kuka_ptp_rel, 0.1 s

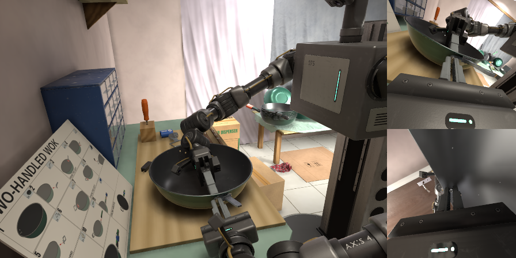R joints 64 -2 -69 59 -39 18 -34, 574 223 87, -5 96 -28, -16 -29 -94, 8. L joints 62 50 -92 68 4 73 -103, 571 253 74, -2 -100 1, -97 2 23, 7. Torso joints 599. Base. Camera 700 728 475, -15 -92 -36, -98 18 -5

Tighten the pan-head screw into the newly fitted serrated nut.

R: GRIP(0.0)
L: GRIP(0.0)
